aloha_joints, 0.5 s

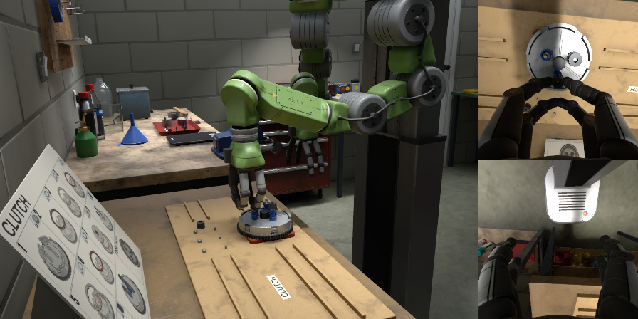R joints -48 -50 17 148 114 155 72, 150 -121 56, 0 0 -100, 0 100 0, 126, tips 18 -74 147, 18 74 147, -18 74 147, -18 -74 147. L joints -2 -22 82 49 56 -142 -34, 480 181 89, -1 0 -100, 4 100 0, 13, tips 19 13 146, 18 -16 146, -18 -5 143, -18 5 143. Torso joints 733. Base. Camera 819 993 430, -36 -90 -26, -92 38 -4
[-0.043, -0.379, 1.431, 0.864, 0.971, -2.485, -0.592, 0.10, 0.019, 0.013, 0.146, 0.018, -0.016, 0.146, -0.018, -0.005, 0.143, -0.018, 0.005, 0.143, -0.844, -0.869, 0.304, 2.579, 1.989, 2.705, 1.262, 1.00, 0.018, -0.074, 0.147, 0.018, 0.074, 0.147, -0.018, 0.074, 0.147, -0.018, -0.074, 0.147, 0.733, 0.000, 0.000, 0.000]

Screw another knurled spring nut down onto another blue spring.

[-0.051, -0.369, 1.393, 0.911, 1.000, -2.515, -0.828, 0.00, 0.018, -0.008, 0.134, 0.018, 0.017, 0.128, -0.018, 0.018, 0.128, -0.018, -0.019, 0.129, -0.844, -0.869, 0.304, 2.579, 1.989, 2.704, 1.262, 1.00, 0.018, -0.074, 0.147, 0.018, 0.074, 0.147, -0.018, 0.074, 0.147, -0.018, -0.074, 0.147, 0.733, 0.000, 0.000, 0.000]
